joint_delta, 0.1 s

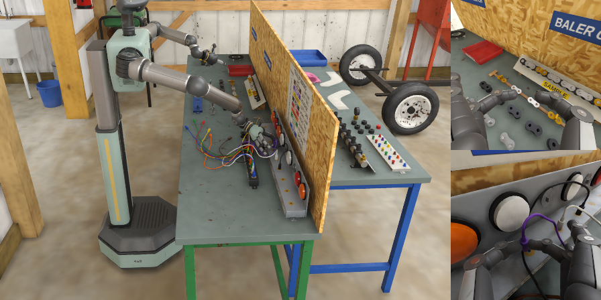R joints 81 23 -121 66 -41 -60 -108, 781 -332 64, 74 -54 -40, -57 -82 4, 7, tips 0 -15 130, 23 76 146, 0 10 132, -23 77 146. L joints 65 87 -76 125 -42 -63 -134, 562 516 227, 73 50 -47, 57 -82 1, 25, tips 0 23 129, 23 -102 129, 0 -20 131, -23 -103 129. Torso joints 822. Base. Camera 429 -2123 1057, 5 87 -49, 100 -5 0

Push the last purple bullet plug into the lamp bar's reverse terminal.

R494483505477499505496493t500513492i500500500m500478485r500500500 L500500500500499500500501t500500500i500500500m500500500r500500500
